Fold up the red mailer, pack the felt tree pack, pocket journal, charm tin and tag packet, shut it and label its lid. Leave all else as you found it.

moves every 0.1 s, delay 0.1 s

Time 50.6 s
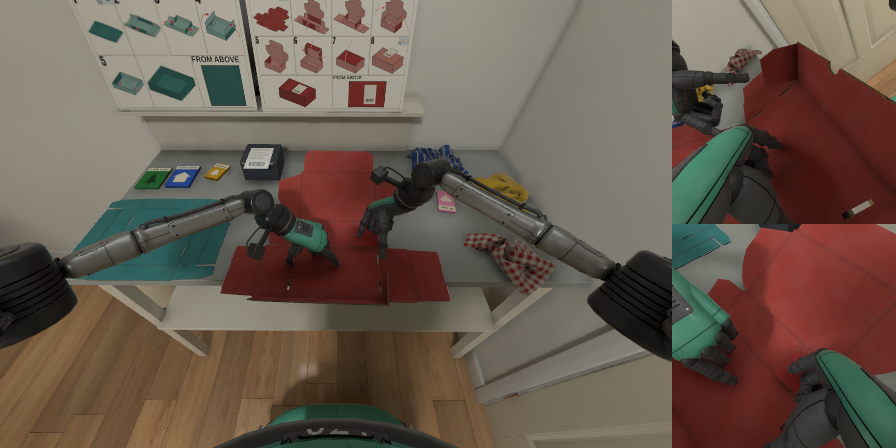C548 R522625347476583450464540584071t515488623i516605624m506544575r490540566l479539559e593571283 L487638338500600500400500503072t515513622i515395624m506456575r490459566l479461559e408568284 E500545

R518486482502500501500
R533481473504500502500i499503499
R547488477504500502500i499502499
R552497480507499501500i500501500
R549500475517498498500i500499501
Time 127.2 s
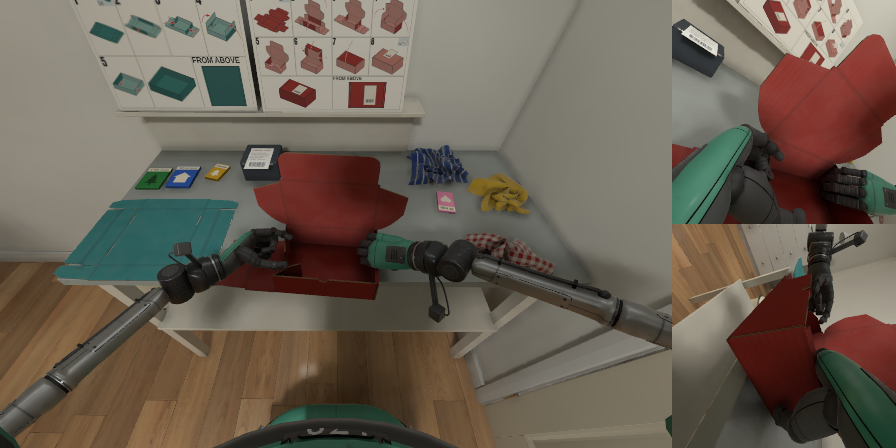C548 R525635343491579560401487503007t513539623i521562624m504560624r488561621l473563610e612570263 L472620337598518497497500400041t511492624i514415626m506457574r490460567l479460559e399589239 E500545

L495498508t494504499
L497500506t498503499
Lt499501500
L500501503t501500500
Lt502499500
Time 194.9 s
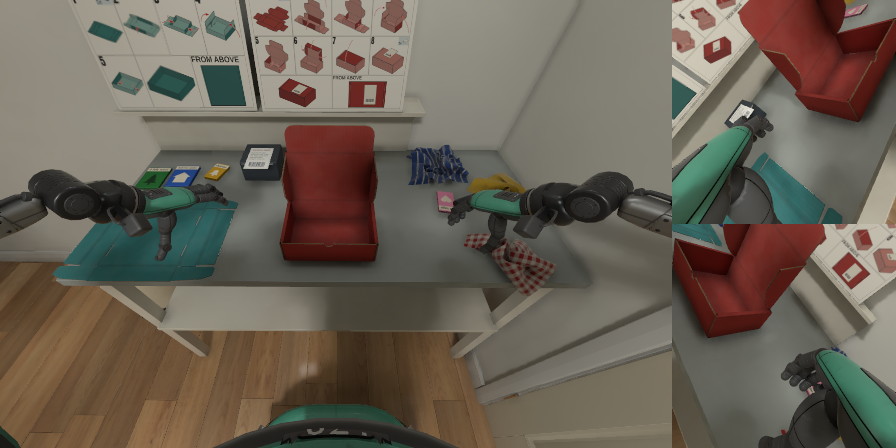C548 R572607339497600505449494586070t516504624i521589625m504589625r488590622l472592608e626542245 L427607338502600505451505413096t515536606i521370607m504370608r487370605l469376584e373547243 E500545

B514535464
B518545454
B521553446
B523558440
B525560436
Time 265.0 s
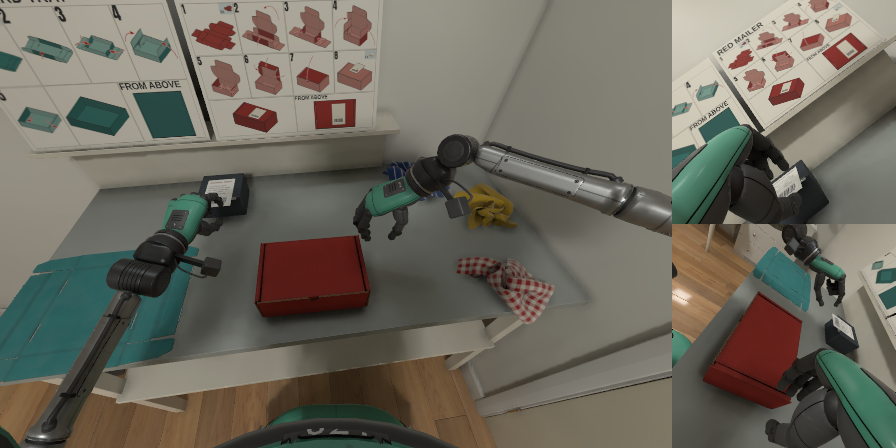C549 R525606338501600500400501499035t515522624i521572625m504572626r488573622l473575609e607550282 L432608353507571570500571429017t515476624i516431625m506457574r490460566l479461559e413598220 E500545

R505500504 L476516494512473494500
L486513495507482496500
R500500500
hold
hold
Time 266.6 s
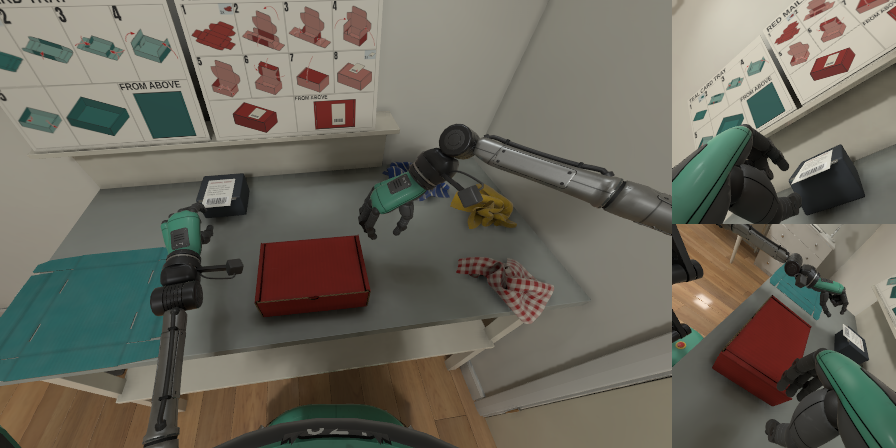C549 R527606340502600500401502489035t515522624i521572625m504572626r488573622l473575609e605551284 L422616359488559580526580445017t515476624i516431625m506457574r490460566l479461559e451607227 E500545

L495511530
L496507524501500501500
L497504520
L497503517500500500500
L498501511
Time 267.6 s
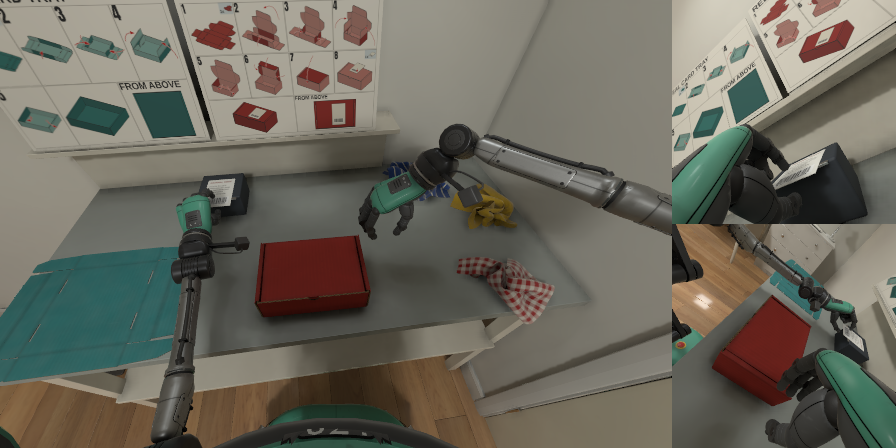C549 R527606340502600500401502489035t515522624i521572625m504572626r488573622l473575609e605551284 L420621375488557581525581447017t515476624i516431625m506457574r490460566l479461559e448606241 E500545

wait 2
Lt500495500i500504500
hold
Lt500495500i500504500
Lt500496500i500505500
Lt500496500
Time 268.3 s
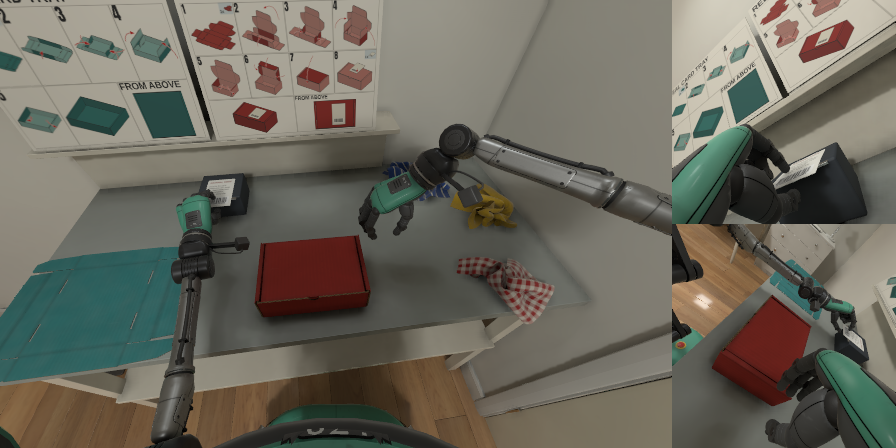C549 R527606340502600500401502489035t515522624i521572625m504572626r488573622l473575609e605551284 L420621374488557581525581447010t515471624i516435625m506457574r490460566l479461559e448606241 E500545

Lt500496500i500505500
Lt500496500i500505500
Lt499496500i500505500
Lt500496500i501505500
Lt500496500i501505500
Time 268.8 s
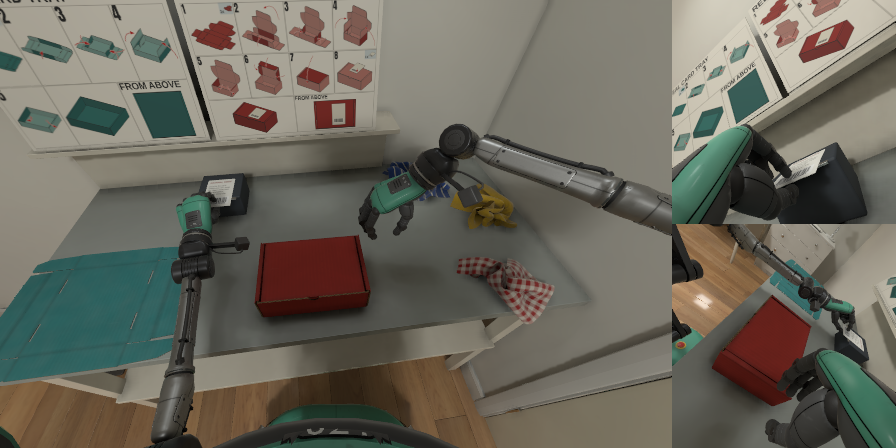C549 R527606340502600500401502489035t515522624i521572625m504572626r488573622l473575609e605551284 L420621374488557581525581447000t515465624i516443626m506457574r490460566l479461559e448606241 E500545

Lt500495500i501505500
Lt500495500i500500499
L499500500t500497499i500504499
Lt501493497i501509497m500500499r500500499l500500499
Lt501492497i502512496m500500497r500500497l500500497
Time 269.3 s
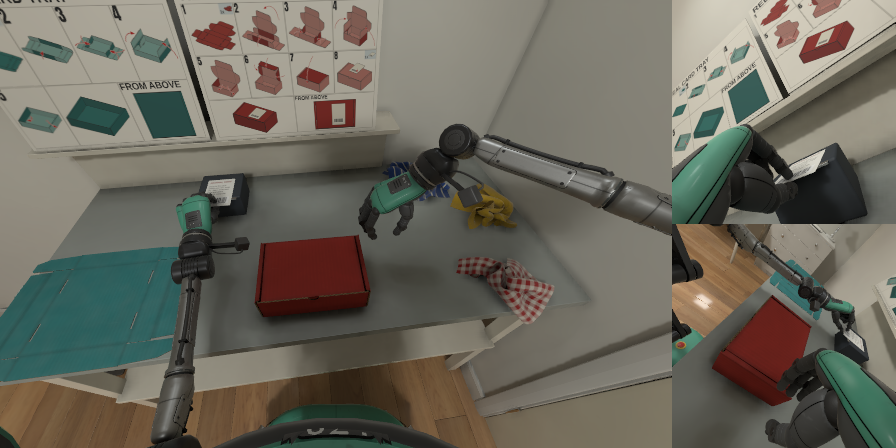C549 R527606340502600500401502489035t515522624i521572625m504572626r488573622l473575609e605551284 L420620374488557581525581447000t515462625i516444626m506457574r490460566l479461559e448606241 E500545

hold
Lm500500497r500500497
Lm500500497r500500497l501499498
Lt500493498m500500497l501499498
Lm500500497r500500497l501499498
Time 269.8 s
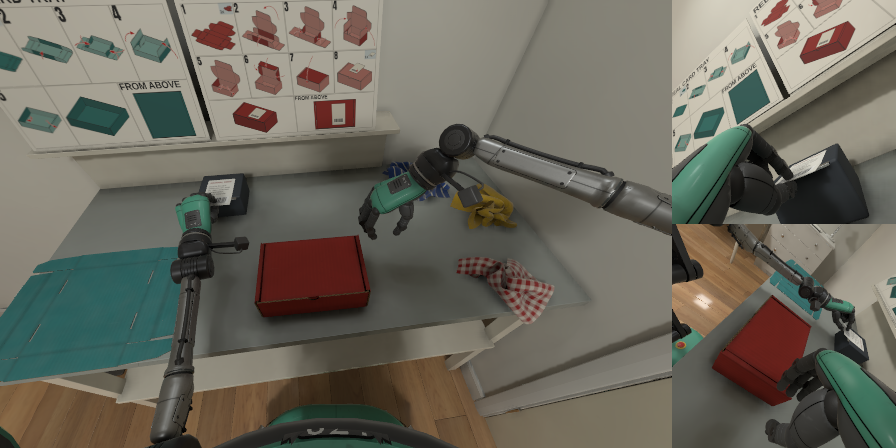C549 R527606340502600500401502489035t515522624i521572625m504572626r488573622l473575609e605551284 L420620374488557581525581447000t516461624i517446626m506456570r490460562l479460555e448606241 E500545

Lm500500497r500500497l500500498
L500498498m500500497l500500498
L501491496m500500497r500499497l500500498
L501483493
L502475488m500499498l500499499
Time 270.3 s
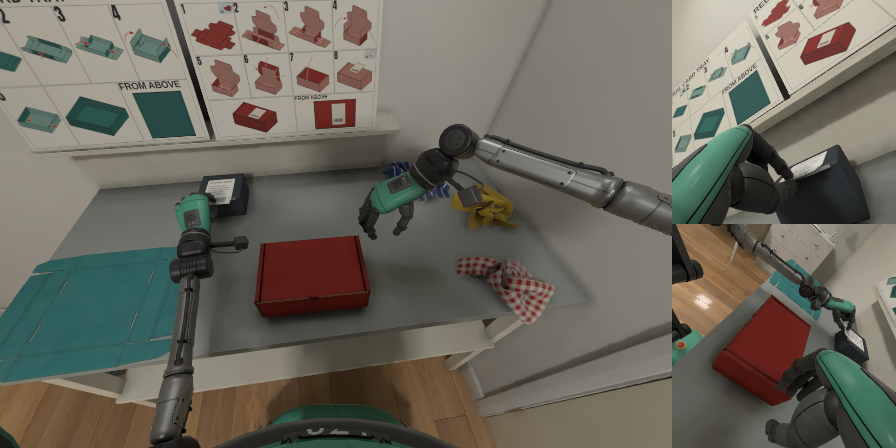C549 R527606340502600500401502489035t515522624i521572625m504572626r488573622l473575609e605551283 L420618374488557581525581447000t515459624i517448625m506456565r490459558l479460552e448606238 E500545

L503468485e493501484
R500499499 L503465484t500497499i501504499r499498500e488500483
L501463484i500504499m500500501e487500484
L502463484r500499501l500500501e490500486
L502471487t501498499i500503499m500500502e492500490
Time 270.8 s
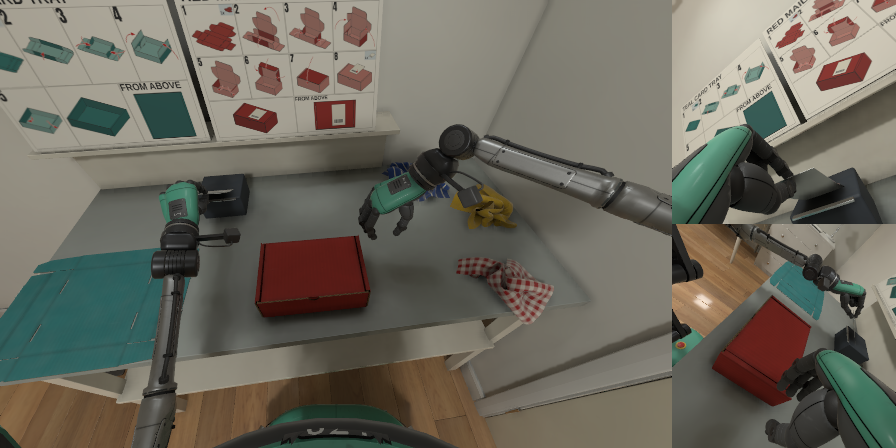C549 R527606340502600500401502489035t515522624i521572625m504572626r488573622l473575609e605551284 L421601366488558581526581447000t515460624i517448625m506455564r490458557l478459552e444607231 E500545

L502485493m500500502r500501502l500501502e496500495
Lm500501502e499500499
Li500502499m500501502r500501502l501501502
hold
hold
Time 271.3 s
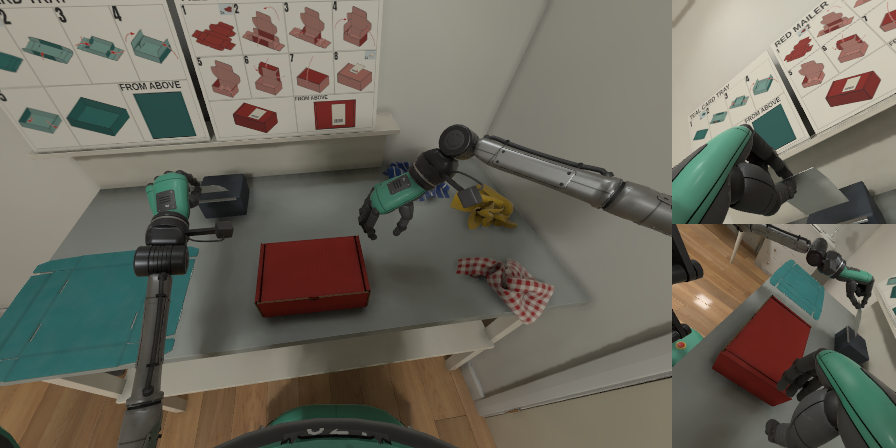C549 R527606340502600500401502489035t515522624i521572625m504572626r488573622l473575609e605551284 L421596363488558581525581446000t515460624i517448625m506456567r490459560l479460554e443607229 E500545

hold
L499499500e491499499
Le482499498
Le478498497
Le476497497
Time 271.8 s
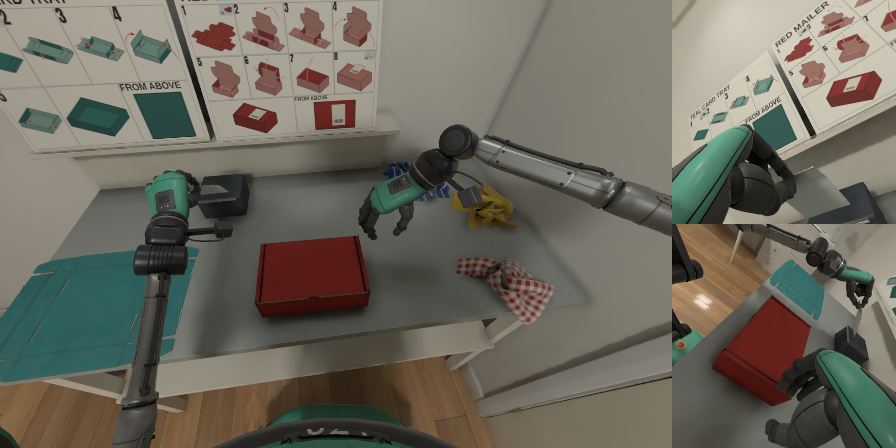C549 R527606340502600500401502489035t515522624i521572625m504572626r488573622l473575609e605551284 L421596363488557581525581447000t515460624i517448625m506456567r490459560l479460555e439607229 E500545

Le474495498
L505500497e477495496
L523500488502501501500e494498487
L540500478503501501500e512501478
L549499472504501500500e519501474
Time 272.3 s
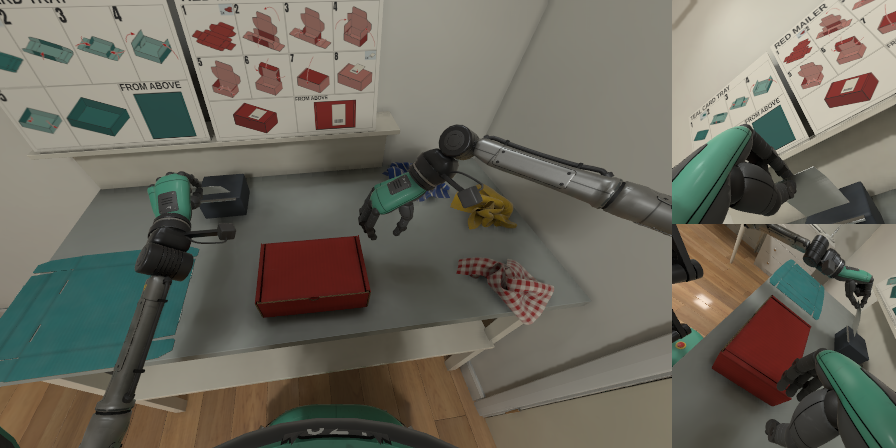C549 R527607340502600500401502489035t515522624i521572625m504572626r488573622l473575609e605551284 L427596360488556582525582448000t515460624i517448625m506456567r490459560l479460555e432605223 E500545

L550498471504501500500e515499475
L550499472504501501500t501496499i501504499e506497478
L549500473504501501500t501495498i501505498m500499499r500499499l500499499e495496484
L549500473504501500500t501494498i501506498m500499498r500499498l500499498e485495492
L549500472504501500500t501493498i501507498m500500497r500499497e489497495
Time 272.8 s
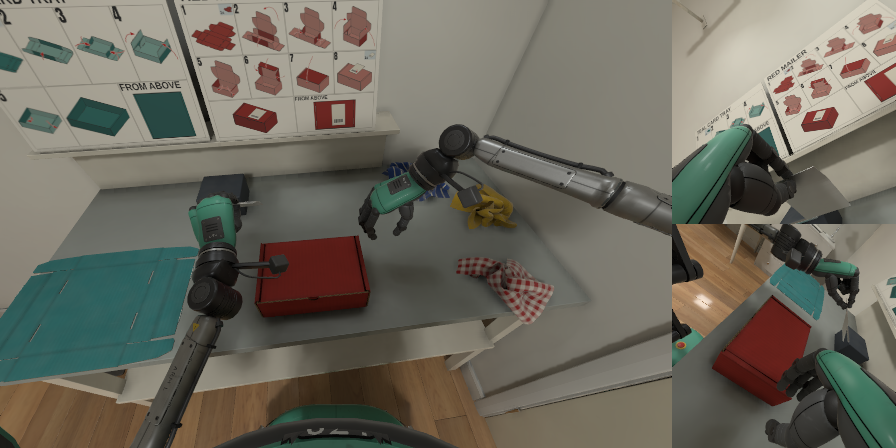C549 R527606340502600500401502489035t515522624i521572625m504572626r488573622l473575609e605551284 L453595346489550586524585453000t515460624i517448625m506456567r490458560l479460554e433604213 E500545

L550500472503501501500i501506498m500500497l500499498e502499494
L550500472503501501500r499499498e505501498
L550499472504501501500i501507498m500499498l500499499e504501502
L549501472504501501500t501493498e507502504
L549503473503500500500e508503509
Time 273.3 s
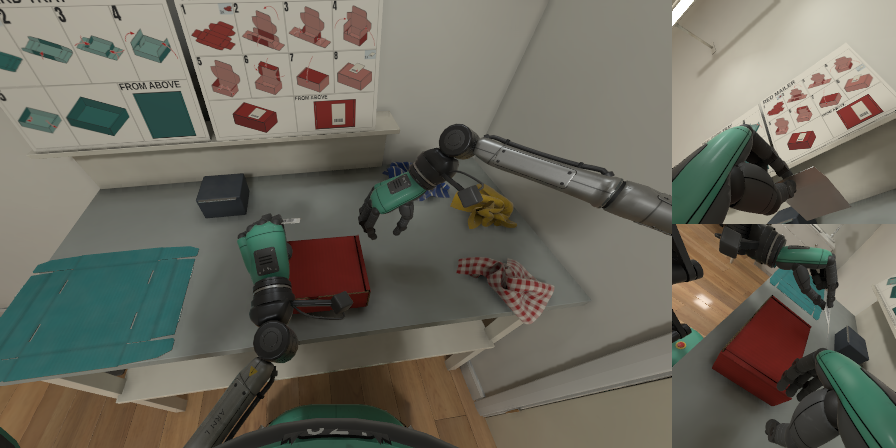C549 R527606340502600500401502489035t515522624i521572625m504572626r488573622l473575609e605551284 L478594331489544589522589459000t515460624i517449626m506455563r490457557l478458552e435604212 E500545

L544508476503500500500t501491497i501508497r500500499e506504514
L529515484e501502512
L513523491501501501500e499501506
L503525494
R498500499 L501523494
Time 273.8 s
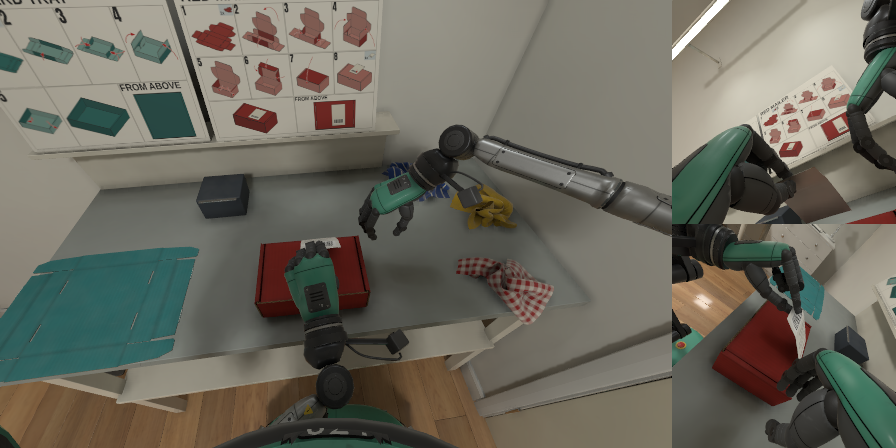C549 R527607340502600500401502489035t515522624i521572625m504572626r488573622l473575609e605551284 L493601322489540591522590463000t515460624i517449625m506455563r490457556l478458551e436605216 E500545

R491499498 L500519492
R483499496500499500500 L501517491
R479500495e492498508 L501516491
R481500496 L501513493499500500500
R488499497501499500500 L500508496
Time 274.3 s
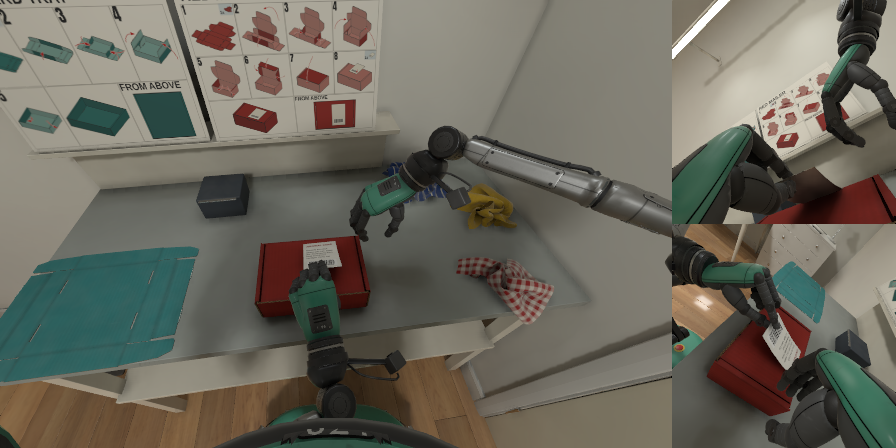C549 R520606338502600500401502489035t515522624i521572625m504572626r488573622l473575609e602551287 L494610318489540591522590463000t515460624i517449625m506455563r490457556l478458551e435604215 E500545

R496499499
hold
hold
R480504496 L500501500494500499500
R459507492 L500503501487500499500
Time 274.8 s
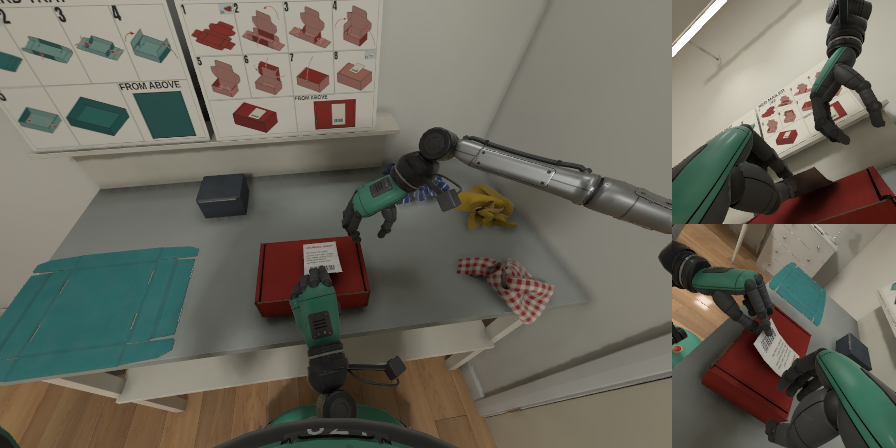C549 R518606338502600501401502488035t515521624i521572625m504572626r488573622l473575609e600551288 L494612317489541590522590462000t515460624i517449625m506455563r490457556l478458551e435604214 E500545

R448509489 L499504502484500498500e504498492
R451510490 L499503502484500498500t502491497e501499499
R460513491 L499503502484500498500
R472517493 L500504501485500498500e504501500
R486520496 L500502500491500499500e501501502
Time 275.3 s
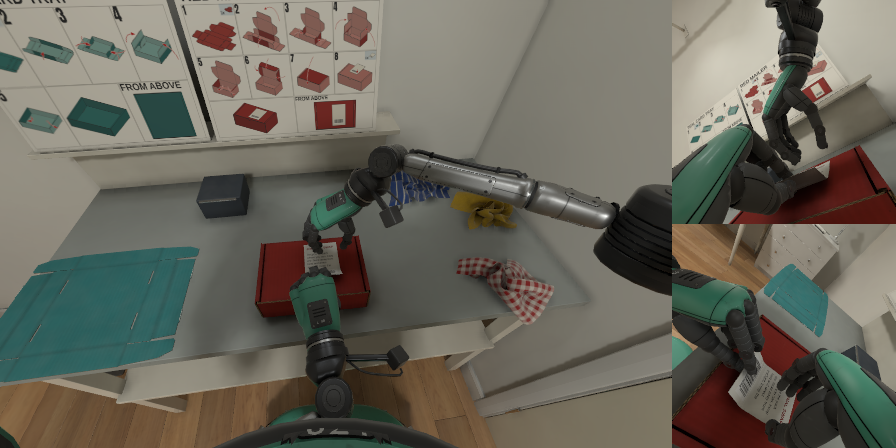C549 R495612333502600500401502488035t515521624i521572625m504572626r488573622l473575609e587556294 L494615317491565575525574438000t515460624i517449625m506455563r490457556l478458551e437604212 E500545

R495519497
R500512500
hold
Rm500501500
hold
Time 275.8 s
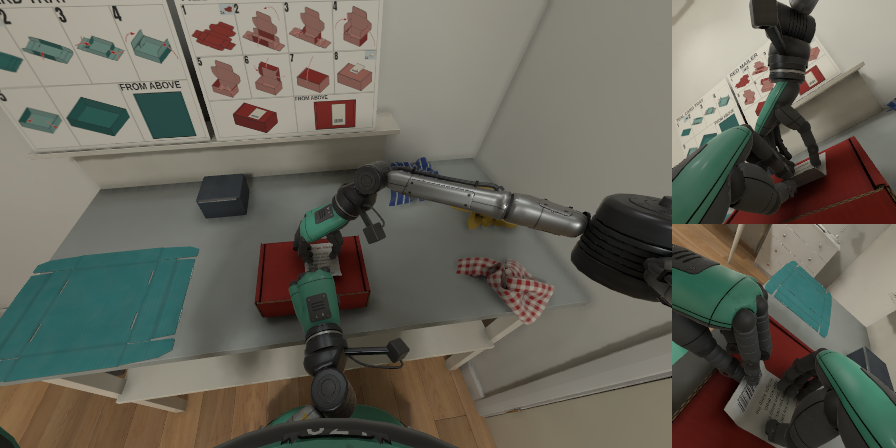C548 R492618332501600501401501488035t515521624i521572625m504571625r488573622l473575609e585558294 L494616318492569572525571434000t515460624i517449625m506455563r490457556l478458551e437604213 E500545

Rm500502501
R501505499i500501500
R501508499m499502501
R501510499
R502511500m499503501
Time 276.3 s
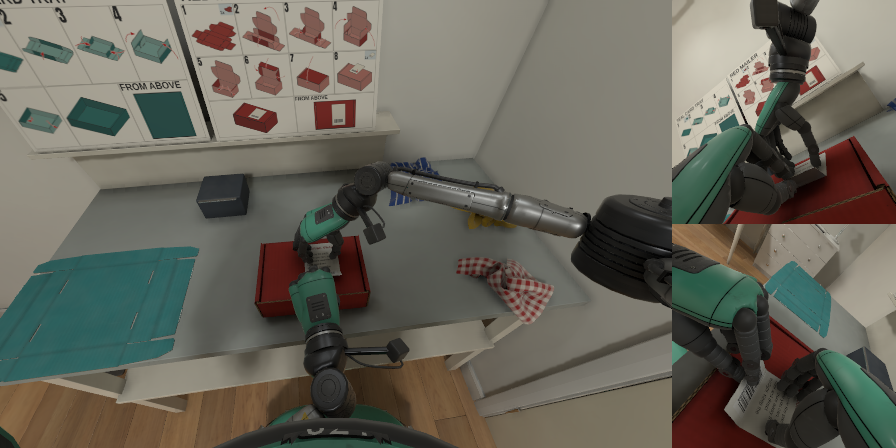C548 R492618332501600501401501488035t515521624i521571625m504571625r488573622l473575609e585558294 L494616318492569572525571434000t515460624i517449625m506455563r490457556l478458551e437604213 E500545

R502511500i501502501
Rm500504502
Rt500501500i500503501
Ri500503501m500504502
R502512499m500505502 Lt502493498i501505498
R502513499i500504501 L500499501t500498499i500502499e499501503
Rt500502500 L500498501499499500500t500501500i500499500e497501506
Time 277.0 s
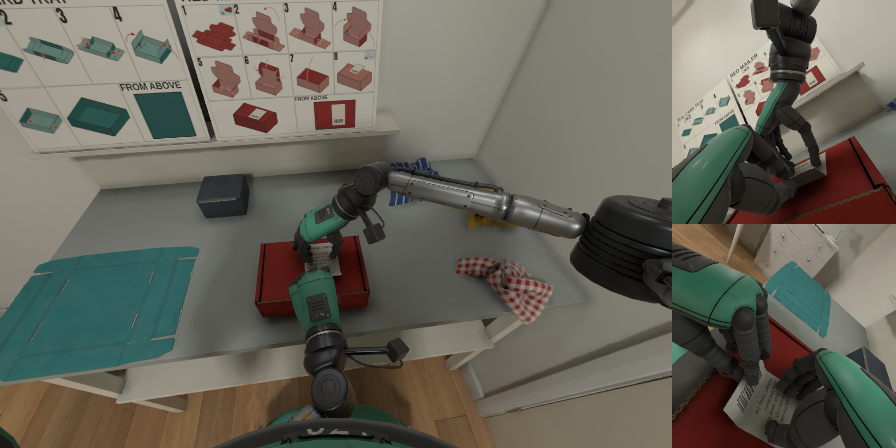C548 R492618333500600501401500488035t515521624i521571625m504571625r488573622l473575609e585558295 L494616318492569572525571434000t515460624i517449625m506455563r490457556l478458551e436604213 E500545

L500498501t500502500i500499500e495501508
Rm500506502 L499498502500500500500t500502500i499498500e495501508
Ri500505501 L499498502t500502500i499497500e496501505
L500498502t500505500i499492500m500500502r500501501l500501501
Rm500506503 L500498502t501508499i499491500r500502504
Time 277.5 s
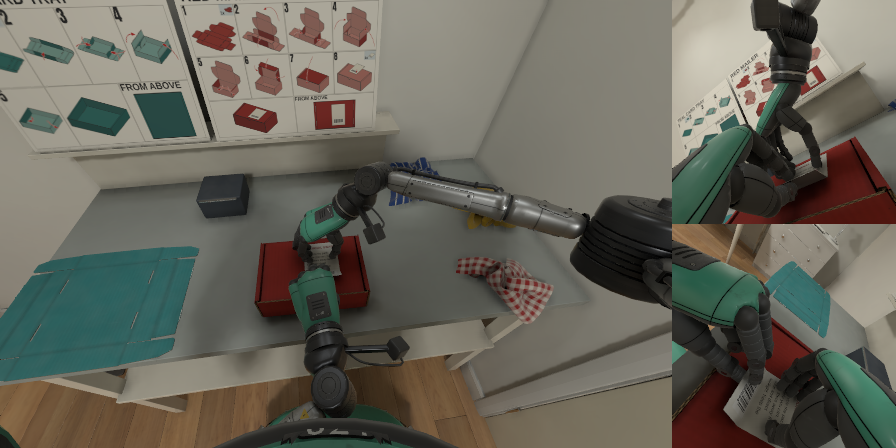C548 R492618333500600501401500488035t515521624i521571625m504571625r488573622l473575609e585558295 L494615318491569572525571434000t515464624i516447625m506455563r490457556l478458551e434605217 E500545

Rt499502500 L500499502t501508499m500501507r500501504l500501503
Rm500507503 L499498502m500503506r500501507l501502506
L500498500t502503500m500501507
Ri499506501 L501498493m500500505r500501505l500500503
L502499485t502500500r500500502l500500502
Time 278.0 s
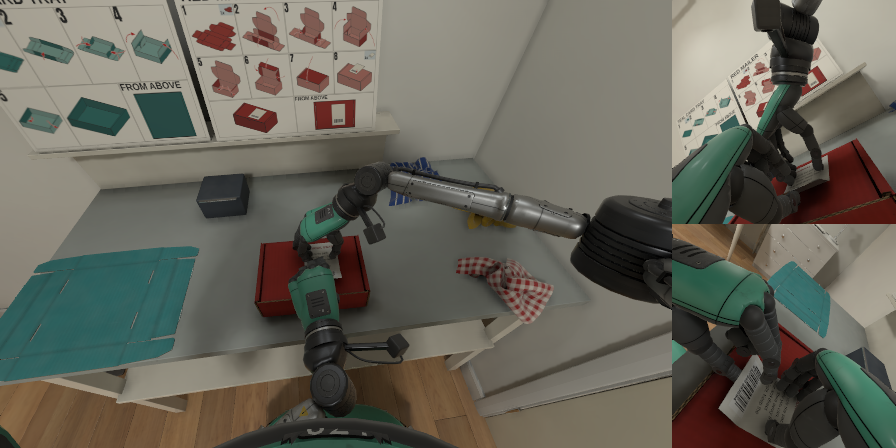C548 R492618333500600501401500488035t515521624i521571625m504571625r488573622l473575609e585558295 L494614318491569572525571434012t515474624i516438625m507457571r490459564l478461557e434605216 E500545

Rm500508503 L503498480t501498500
L504497477t501498500r500500501
L505496475t501498500l501500501e493497494
Ri499503501 L506496477t501498499e489498500
R503513502t497499500i500502501m499507503 L502499488t500498500m500500501e492499503
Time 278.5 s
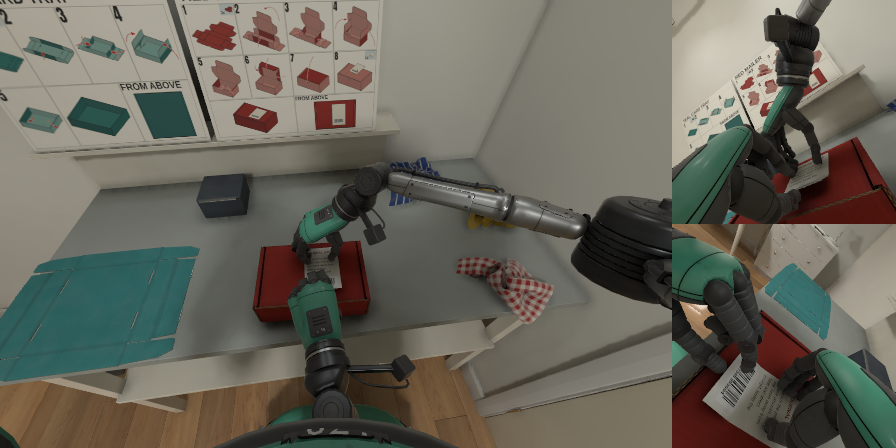C548 R492618332500600501401500488035t516523624i521575626m505573625r488573622l473575609e585559295 L495614310491569572525571435009t516472625i516438625m507457574r490460566l478461559e432603213 E500545

Ri500501501 Lt499497500
Ri500500501m499506503 Lt499498500
R503514502t498498501 L499501502
Ri500500501
Rt498498500i500499500
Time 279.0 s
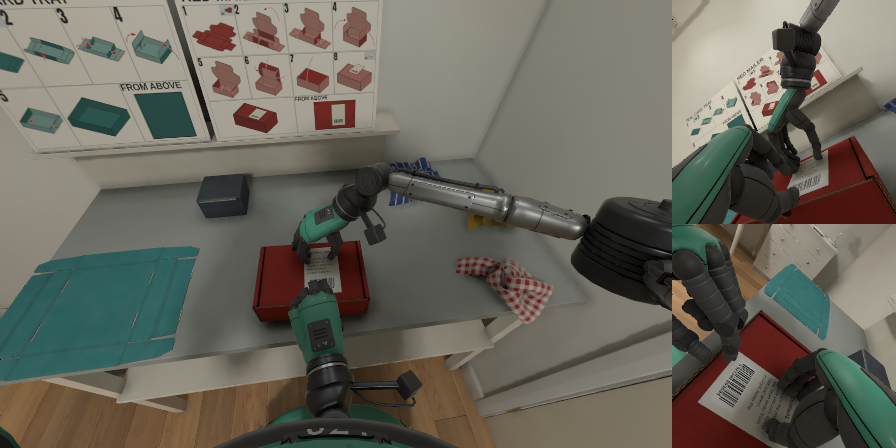C548 R492618332499600501401499488035t515523624i521574626m504573626r488573622l473575609e585559295 L495614306491569572525571434006t515469624i516438625m507457574r490460566l479461560e430603214 E500545

L499501503
Rt498497500m499506502 L499502505
hold
Ri500499499
Rt499497500
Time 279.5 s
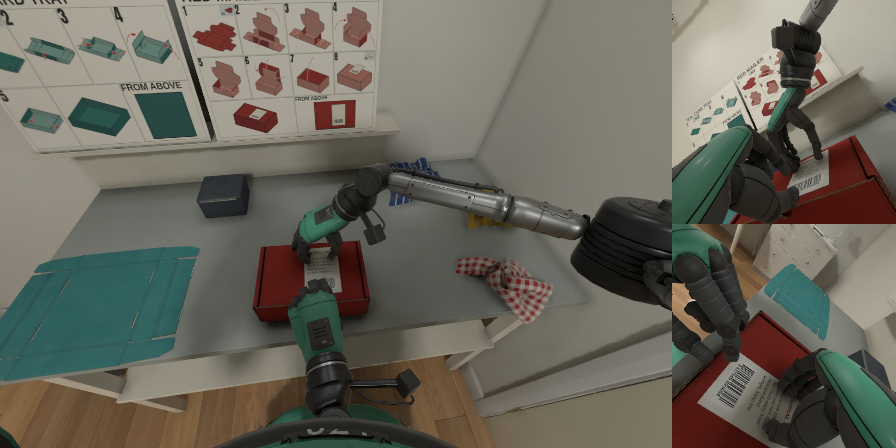C548 R492618332499600501401499488036t515522624i521574626m504572625r488573622l473575609e585559295 L495614307491569572525571434006t515469624i516438625m507457574r490460566l479461560e430603214 E500545

Ri500498499
R503512502 L491499501501501501500t500505500i500495500
R503506502i500498500 L469495497504505503500t500511500i500489500
R502500501t500501500i500499500m499502501 L450492493507508504500t500516500i500484500
R500495501t501507499i500498500m500498500 L441491491508509504500t500518500i500482500
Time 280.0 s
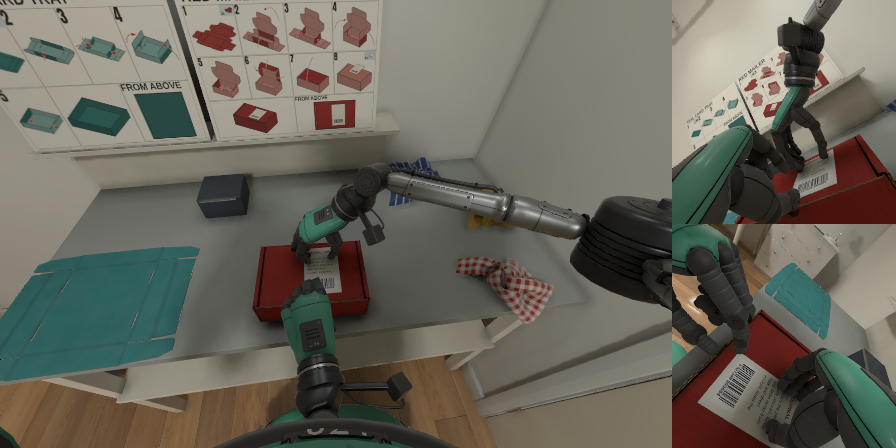C548 R492618332500600501401500488038t514520624i521572625m504574625r488573622l473575609e585558294 L487613305493566575520574436017t515476624i516431625m507456574r490460566l479461560e415598212 E500545

R499491497t501501500i500501500m500498500 L441490491508510505500
R500490488500501499500 L442489490508510506500
R503493480 L442489490509509506500
R504497476499502500500 L442489490509509505500
R504499476e513496494 L451491492507507504500
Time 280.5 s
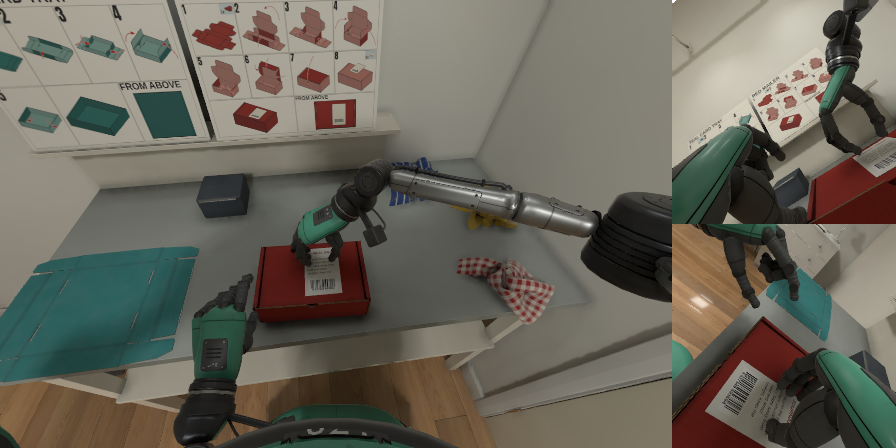C549 R493615326502600501401502489035t515522624i521573625m504572626r488573622l473575609e590557293 L457607300502554584503584446040t515491624i516416625m507456574r490460566l479461560e381565218 E500545

R503501477i500499500 L473495497504504502500
R503504481500501500500 L491499500
R503509487
R502510493
R500507497
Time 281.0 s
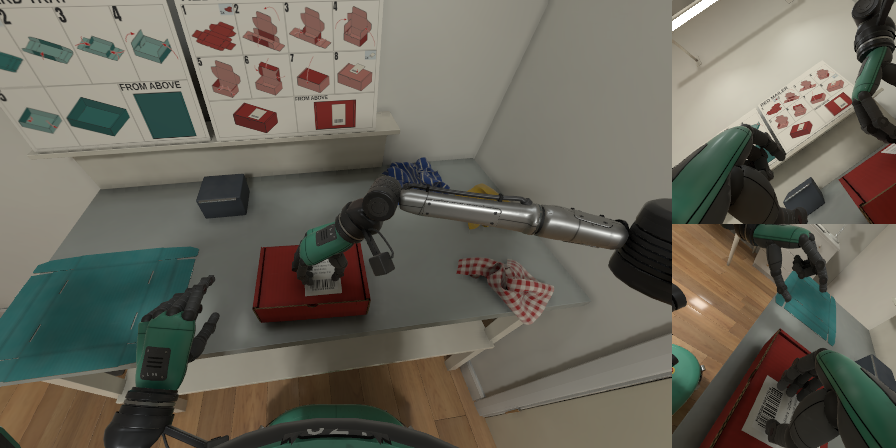C548 R494617317502600500400502491035t515522624i521572625m504572626r488573622l473575609e593557290 L447605299505550586498586450040t515491624i516416625m507456574r490460566l479461560e376556223 E500545

hold
hold
hold
hold
hold
L501499498
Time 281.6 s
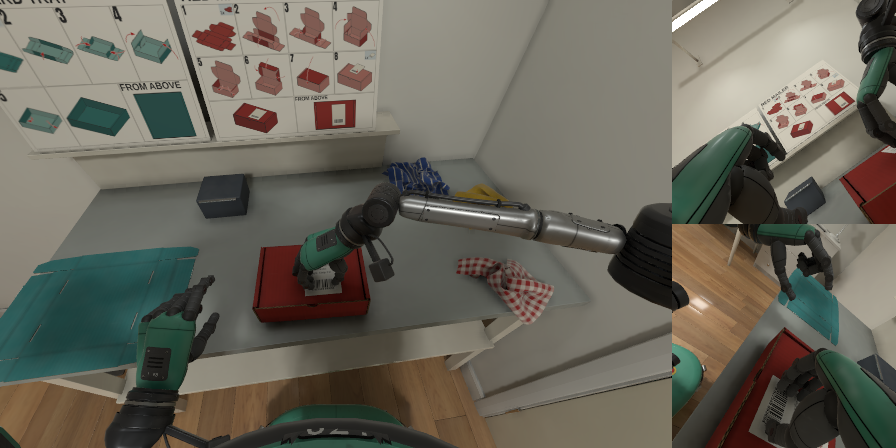C548 R494618316502600500400502491035t515522624i521572625m504572626r488573622l473575609e593557290 L447605299505550586498586450040t515491624i516416625m507456574r490460566l479461560e377556222 E500545

hold
hold
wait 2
R500502500
R500505500
R500506500
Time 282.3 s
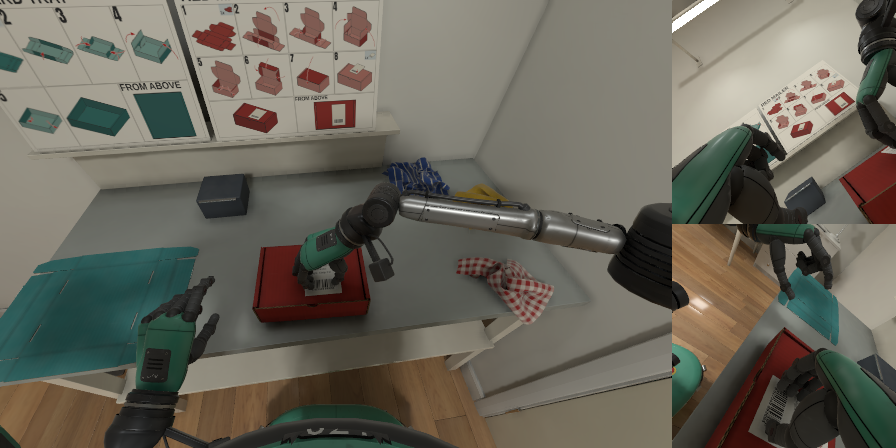C548 R494618316502600500400502491035t515522624i521572625m504572626r488573622l473575609e593557290 L448605298505550586498586450040t515491624i516416625m507456574r490460566l479461560e377556222 E500545

R501507500
L500500500
Ri500501501m500502501
Ri500502501
Rm500503501
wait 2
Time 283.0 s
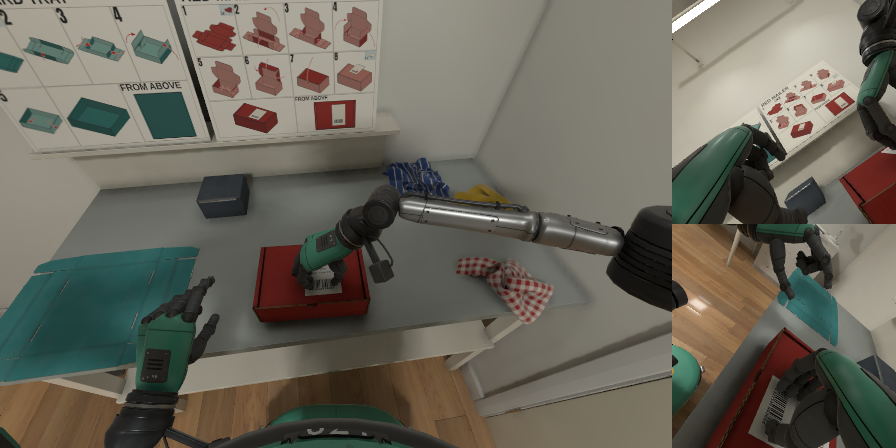C548 R494619317500600500400501491034t515522624i521571625m504571625r488573622l473575609e593558290 L447605298505550586498587450040t515491624i516416625m507456574r490460566l479461560e376556223 E500545

R501492500t500496500i500506500m500507501r500503500l500503500
R502478501t500489500i500513500m500514501r500509500l500507500
R507467504500503500500t500488500i500513500m500514500r500512500l500509500
R518469506500508500500i500508500m500507500l500507500
R536480509500515500500i500502500m500501500l500504500
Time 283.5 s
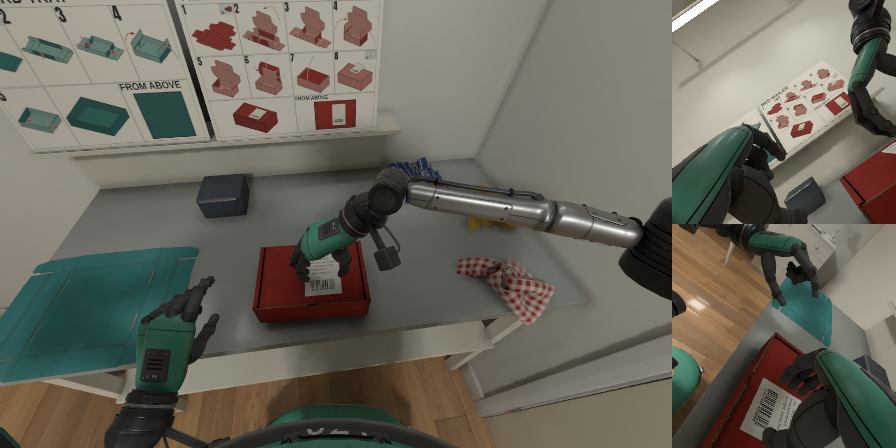C549 R496610317501600500400501494058t515511624i521584626m504585625r488583622l473583609e595555290 L448605298505550586498586450040t515491624i516416625m507456574r490460566l479461560e377556222 E500545

R551493514501521501500t500499500l500503500
R559500516501524501500i500499500e542488462
R560501516500525501500e538485461
R559501517500524501500
R559501517500524501500
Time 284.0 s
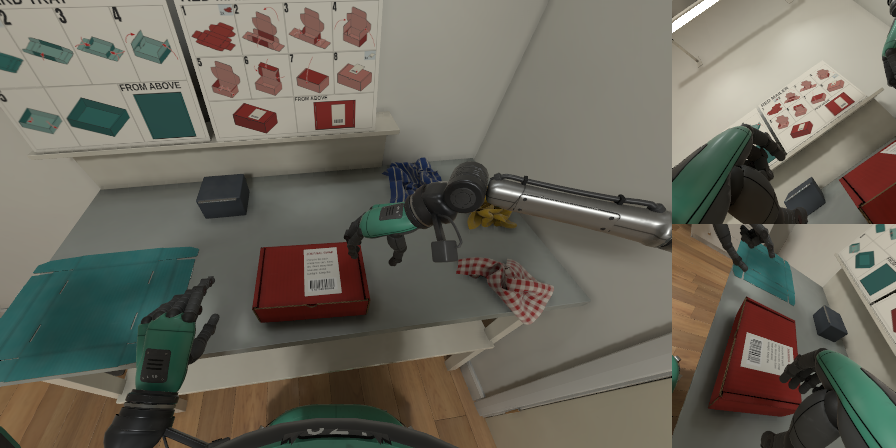C549 R523607325499600501405499533060t515509624i521584626m504585626r488585622l473587609e614548275 L447605298505550586498586450040t515491624i516416625m507456574r490460566l479461560e376556222 E500545

R559501517501524501500
R560501516501525501500
R560501516501525501500
R559500517501524501500
R559501517500524501500
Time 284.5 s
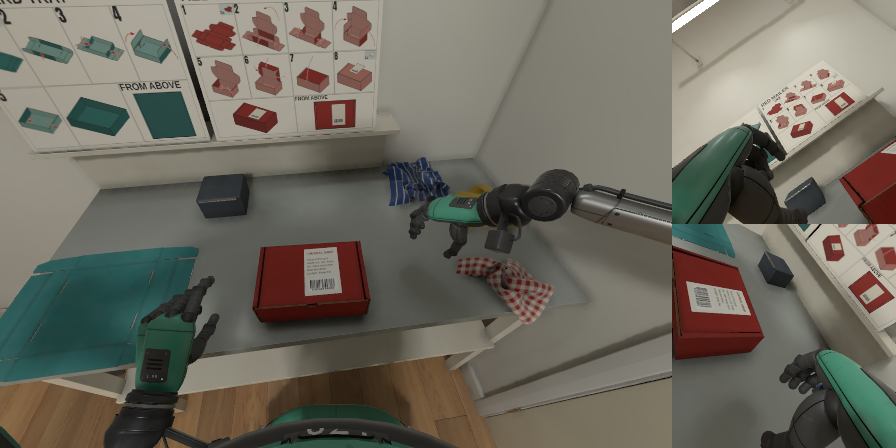C548 R557607335497600504432496573060t515509624i521584626m504585626r488585622l473587609e626542252 L447605298505550586498586450040t515491624i516416625m507456574r490460566l479461560e376556222 E500545

R555501515500523501500
R536501510501515500500
hold
hold
hold
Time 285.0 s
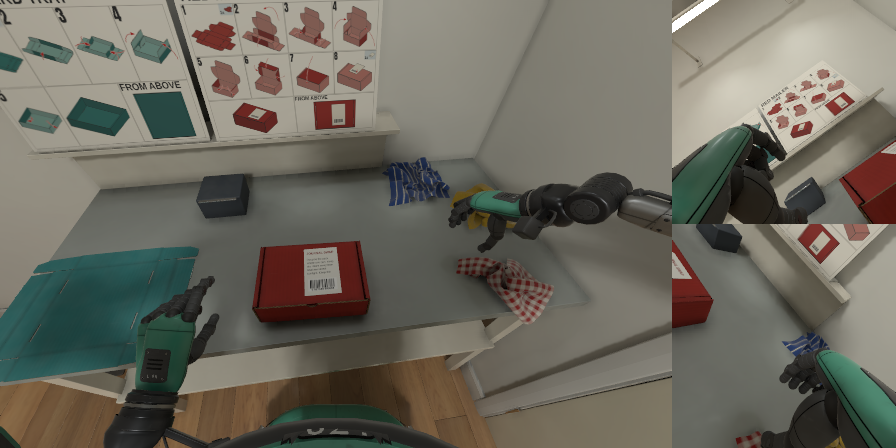C549 R572607339497600505450494586060t515509624i521584626m504585626r488585622l473587609e628539247 L447605298505550586498586450040t515491624i516416625m507456574r490460566l479461560e376556222 E500545

hold
hold
hold
hold
hold
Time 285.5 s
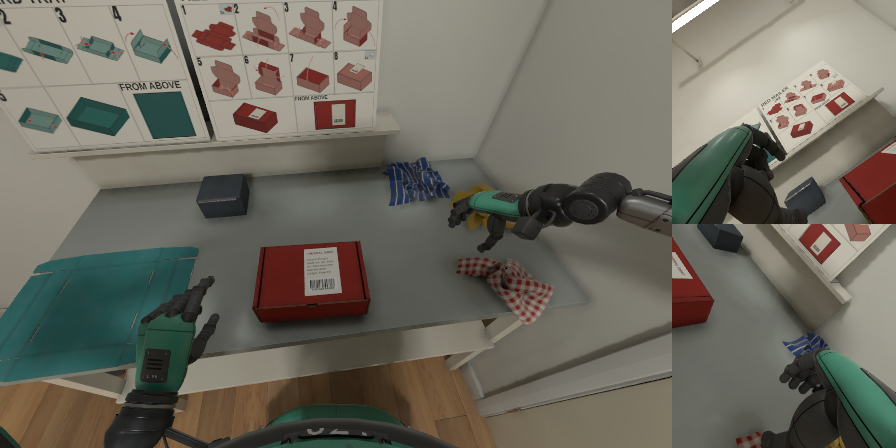C549 R572607339498600505449495586060t515509624i521584626m504585626r488585622l473587609e628540247 L447605298505550586498586450040t515491624i516416625m507456574r490460566l479461560e376556222 E500545

hold
hold
hold
hold
hold
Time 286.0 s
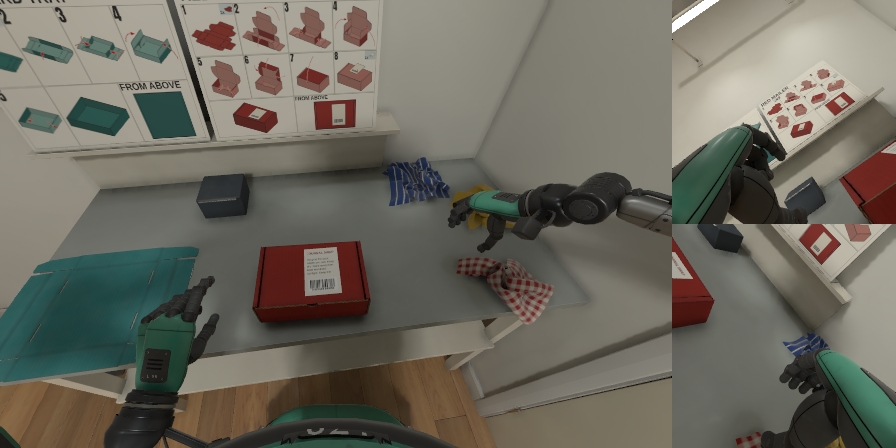C549 R572607339498600505449495586060t515509624i521584626m504585626r488585622l473587609e628540247 L447605298505550586498586450040t515491624i516416625m507456574r490460566l479461560e377556222 E500545

done
